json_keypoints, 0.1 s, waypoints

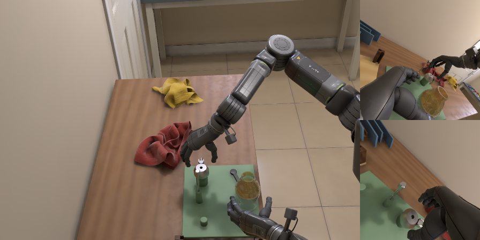R 562 -258 120, 0 0 -100, 100 -8 0, 69, tips 15 5 124, 21 89 126, 4 89 126, -12 89 122, -28 89 109. L 452 -58 129, -20 -95 -25, -98 20 1, 92, tips 15 7 124, 21 -100 125, 4 -101 125, -12 -101 122, -28 -100 105. Camera 711 711 1164, -7 -75 -66, -98 16 -8
{"right": {"points": [561.6, -258.2, 239.9, 517.4, -254.9, 119.8, 605.9, -261.7, 119.9], "thumb": [15.0, 4.9, 124.5], "index": [20.7, 88.6, 125.8], "middle": [4.4, 88.7, 125.8], "ring": [-12.4, 89.1, 121.9], "little": [-27.8, 89.4, 109.2]}, "left": {"points": [475.6, 56.1, 159.5, 396.8, -46.2, 129.5, 506.9, -69.0, 128.9], "thumb": [14.9, 6.9, 124.1], "index": [20.9, -100.3, 125.1], "middle": [3.7, -100.8, 125.4], "ring": [-12.5, -100.6, 121.6], "little": [-27.9, -100.3, 104.5]}}

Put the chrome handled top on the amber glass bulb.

{"right": {"points": [560.3, -258.7, 224.6, 516.3, -256.4, 104.3, 605.6, -262.2, 104.9], "thumb": [15.0, 4.6, 124.5], "index": [20.7, 88.9, 125.7], "middle": [3.4, 89.1, 125.8], "ring": [-12.3, 88.4, 121.8], "little": [-27.9, 90.5, 109.1]}, "left": {"points": [471.2, 38.9, 151.2, 392.7, -63.7, 121.5, 503.2, -86.3, 121.6], "thumb": [15.1, 5.9, 124.1], "index": [20.9, -100.5, 125.0], "middle": [3.8, -100.9, 125.3], "ring": [-12.5, -100.8, 121.6], "little": [-28.4, -100.1, 104.3]}}
